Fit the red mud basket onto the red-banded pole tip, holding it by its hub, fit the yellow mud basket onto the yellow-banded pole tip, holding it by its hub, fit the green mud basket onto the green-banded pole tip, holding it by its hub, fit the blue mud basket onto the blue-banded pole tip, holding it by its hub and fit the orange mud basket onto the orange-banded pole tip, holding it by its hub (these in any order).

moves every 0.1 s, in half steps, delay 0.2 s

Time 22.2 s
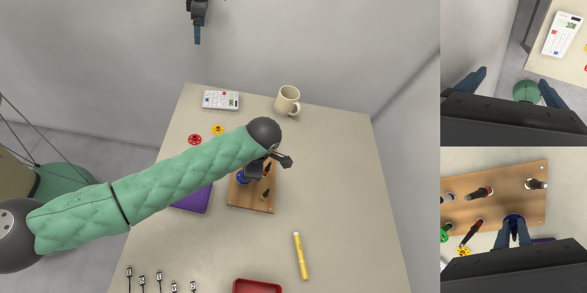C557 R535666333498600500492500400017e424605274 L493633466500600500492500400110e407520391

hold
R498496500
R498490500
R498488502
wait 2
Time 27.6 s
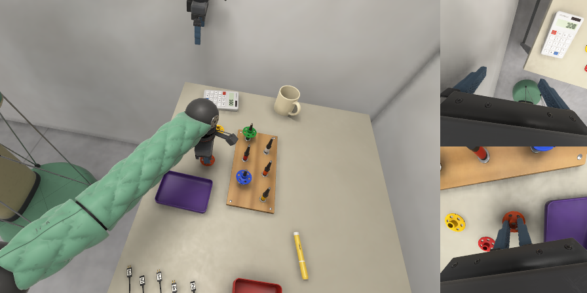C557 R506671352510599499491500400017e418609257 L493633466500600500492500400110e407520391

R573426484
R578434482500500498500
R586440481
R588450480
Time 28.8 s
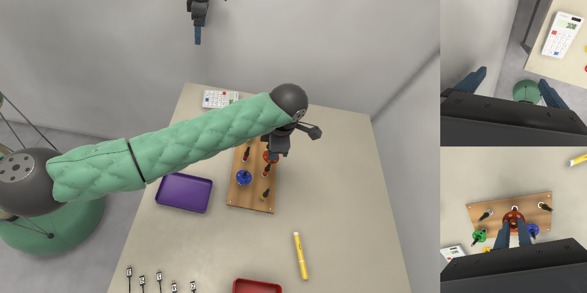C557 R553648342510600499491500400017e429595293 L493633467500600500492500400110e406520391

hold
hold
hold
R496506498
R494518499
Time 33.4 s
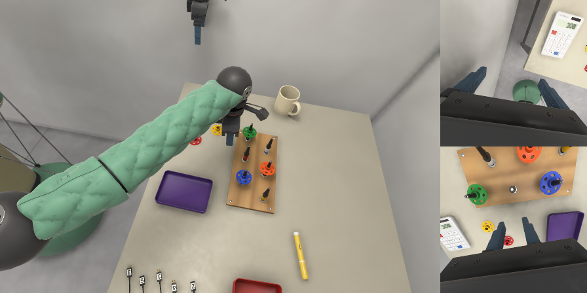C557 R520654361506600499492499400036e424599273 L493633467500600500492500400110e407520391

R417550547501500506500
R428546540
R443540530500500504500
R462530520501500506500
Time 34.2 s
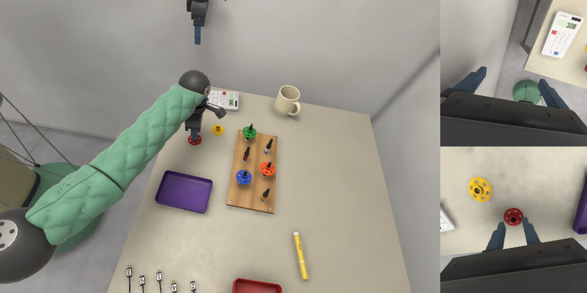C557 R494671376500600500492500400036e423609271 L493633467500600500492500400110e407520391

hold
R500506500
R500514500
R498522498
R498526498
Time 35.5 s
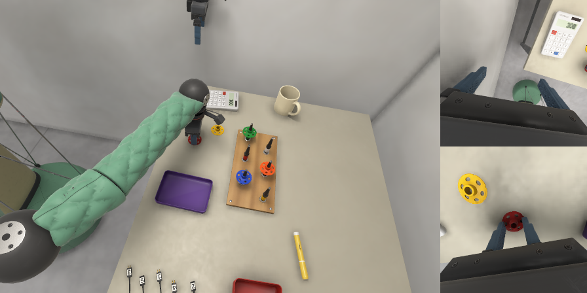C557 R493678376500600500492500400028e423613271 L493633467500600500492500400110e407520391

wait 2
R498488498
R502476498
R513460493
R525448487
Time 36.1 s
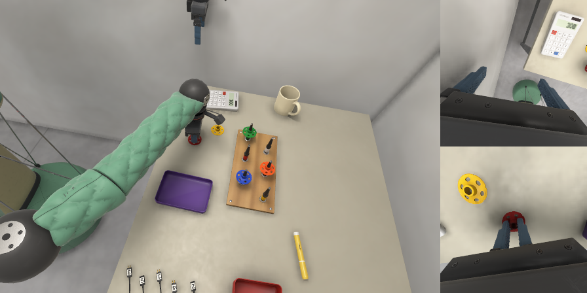C557 R493678376500600500492500400017e423612271 L493633467500600500492500400110e407520391

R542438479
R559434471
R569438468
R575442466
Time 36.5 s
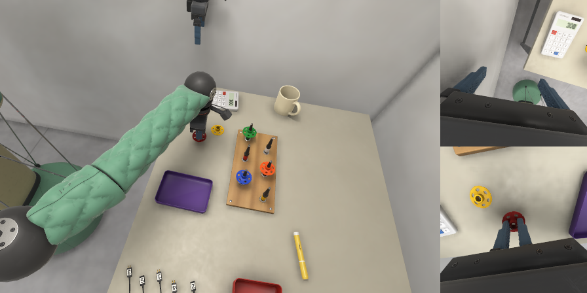C557 R499668373500600500492500400017e423607272 L493633467500600500492500400110e407520391

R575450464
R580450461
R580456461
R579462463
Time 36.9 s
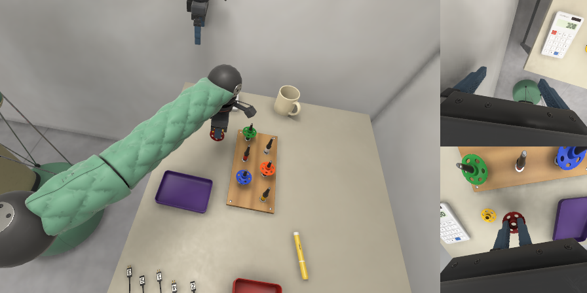C557 R515656366499600500492500400017e425601276 L493633467500600500492500400110e407520391

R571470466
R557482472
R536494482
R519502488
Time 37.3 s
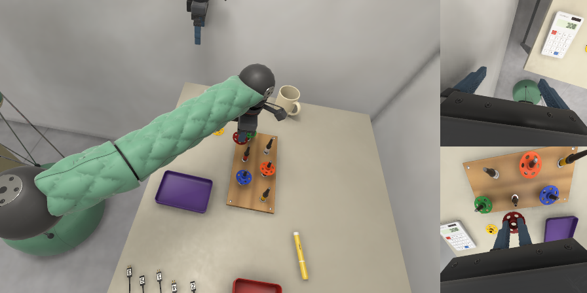C557 R532648358499600500492500400017e427596286 L493633467500600500492500400110e407520391

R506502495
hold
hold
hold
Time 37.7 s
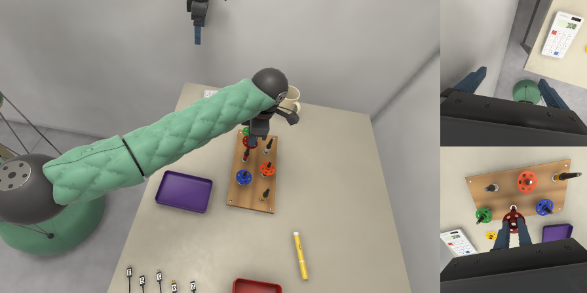C557 R538649355500600500492500400017e428596290 L493633467500600500492500400110e407520391

R496496500499500490500
R498496500500500482500
R498496498500500478500
R498496498500500480500
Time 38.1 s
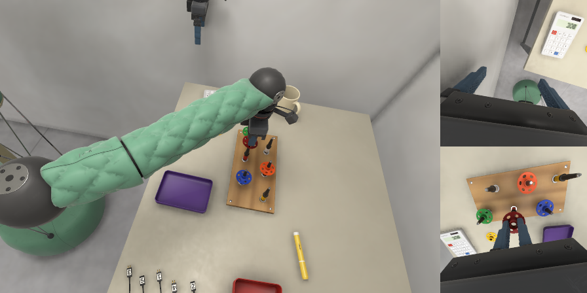C557 R538649356504600499492499400017e428596289 L493633467500600500492500400110e407520391

R496496500499500488500
R498496500500500496500
hold
hold
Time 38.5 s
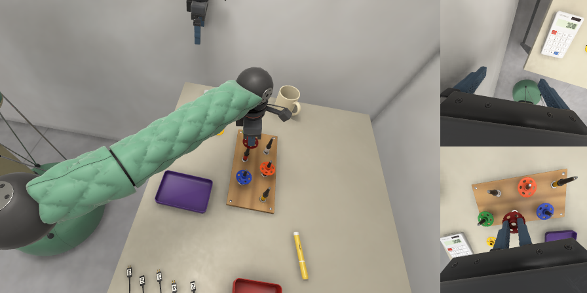C557 R538649356516599499492500400017e426595281 L493633467500600500492500400110e407520391

R496498500
R496506498
R496516498
R498532500
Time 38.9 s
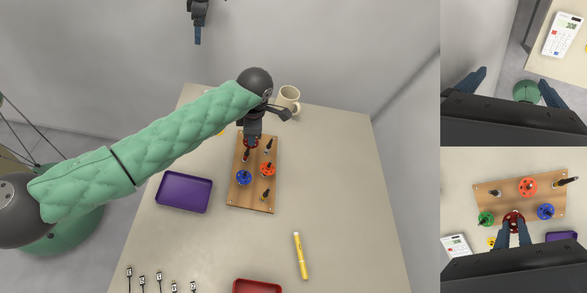C557 R538649356516599499492500400017e426596281 L493633467500600500492500400110e407520391

R498544500
R496550500
R496544500
R498532500
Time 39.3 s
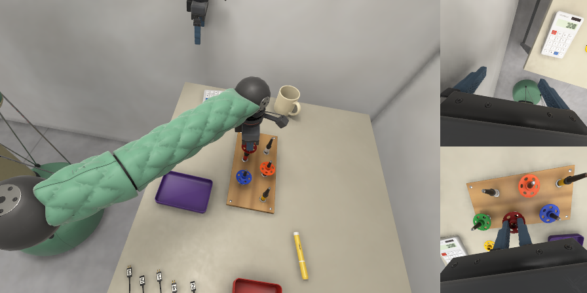C557 R538657356515599499492500400017e426599281 L493633467500600500492500400110e407520391

R498526500
R498522500
R498528500
R498528500
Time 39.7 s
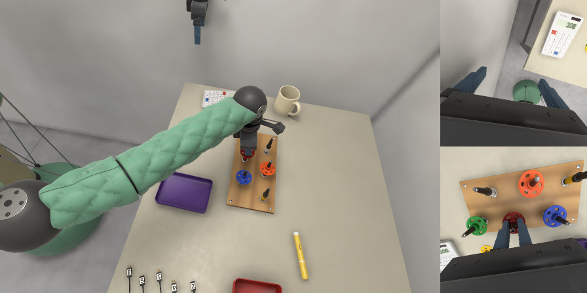C557 R538663356516599499492500400017e426603281 L493633467500600500492500400110e407520391

R498532500
R498534500
R498532500
R498530500
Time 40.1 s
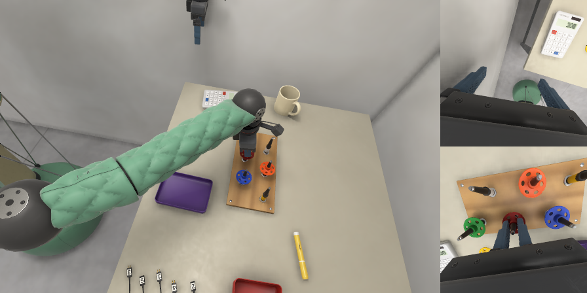C557 R538665356516599499492500400017e426604282 L493633467500600500492500400110e407520391

hold
hold
R498494500
R498490500
R496488500
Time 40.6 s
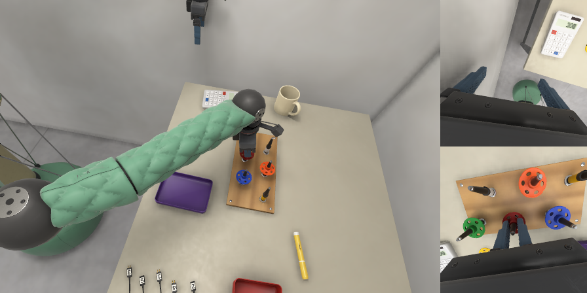C557 R538665356516599499492500400017e426605282 L493633467500600500492500400110e407521391

hold
hold
R498488500
hold
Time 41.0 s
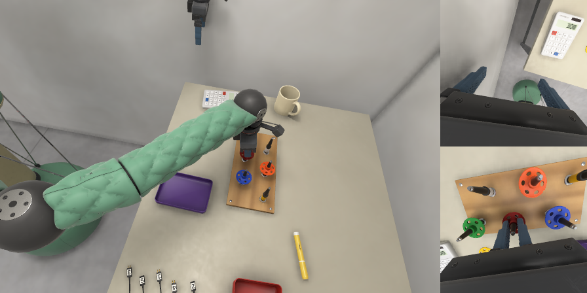C557 R538665356515599499492500400017e426604281 L493633467500600500492500400110e407520391

R498492500
R498494500500500498519
hold
hold
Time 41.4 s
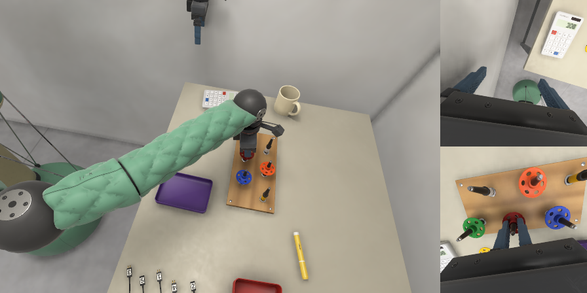C557 R538665356515599499492500400017e426604281 L493633467500600500492500400110e406520391

hold
hold
R496490500
R496474500
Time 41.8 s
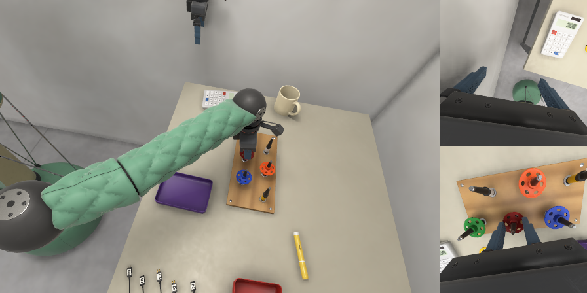C557 R538665356516599499492500400036e426604281 L493633467500600500492500400110e407520391

R496450500
R496432500
R489422511500500502500
R479428526500500504500
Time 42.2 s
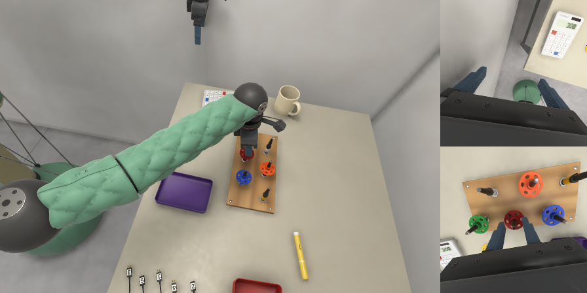C557 R538658356516599499492500400036e426601281 L493633467500600500492500400110e407520391

R461470550501500506500
R447516570501500508500
R442546577501500510500
R443552572501500508500
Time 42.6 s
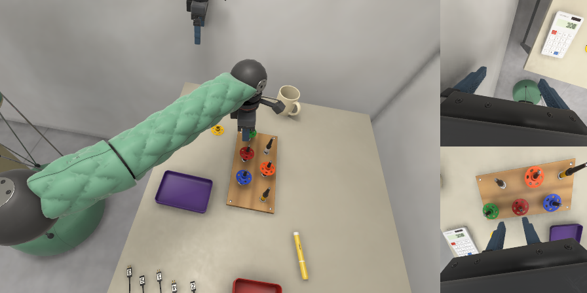C557 R532649363513599499492500400036e427595282 L493633467500600500492500400110e407520391

R443556570501500508500
R443556570501500510500
R454550557501500510500
R463546546501500508500
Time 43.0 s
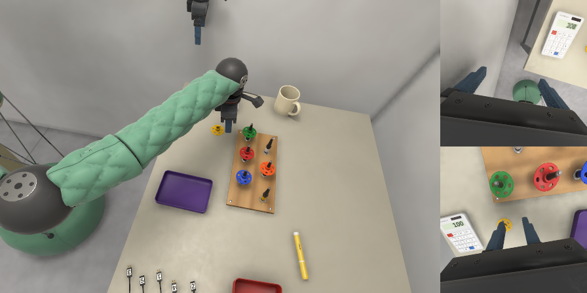C557 R521661379507600499492500400036e428601288 L493633467500600500492500400110e407520391

R475534531501500506500
R486524516500500504500
R492510505
R496500500500500502500
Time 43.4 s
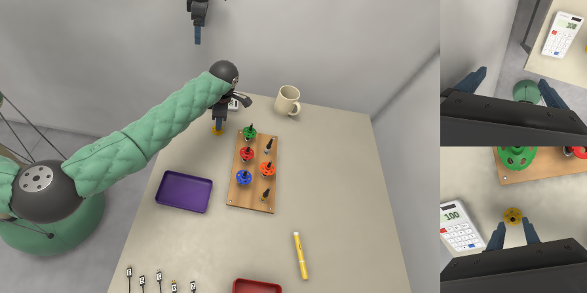C557 R514670388501600499492500400036e428607293 L493633467500600500492500400110e407520391

hold
R498496498
hold
hold
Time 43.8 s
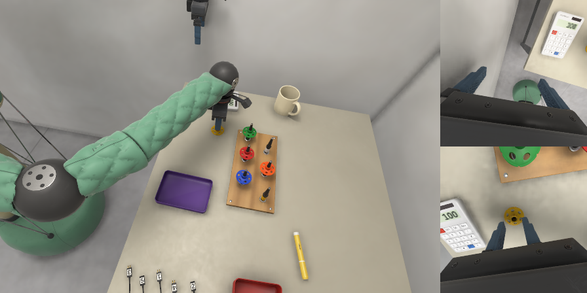C557 R514671389500600500492499400036e428608295 L493633467500600500492500400110e407520391

R498496496
R497496494
hold
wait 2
R496504500
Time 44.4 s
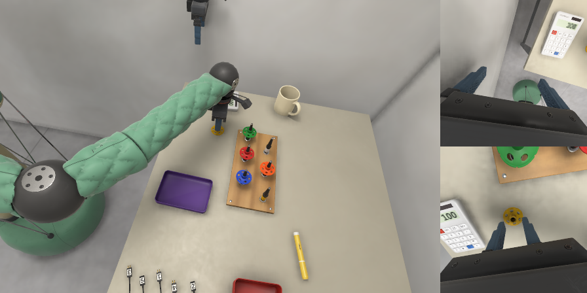C557 R514671388500600500492500400036e428608294 L493633467500600500492500400110e407520391

R498514500
R498522500
R498524500
R498520498
R498512498
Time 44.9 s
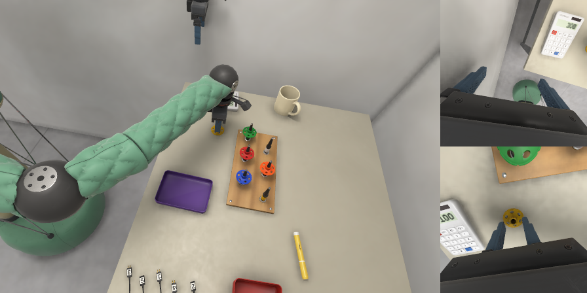C557 R514674388500600500492499400036e428610295 L493633467500600500492500400110e407520391

hold
R496498498
R498496498500500500464
hold
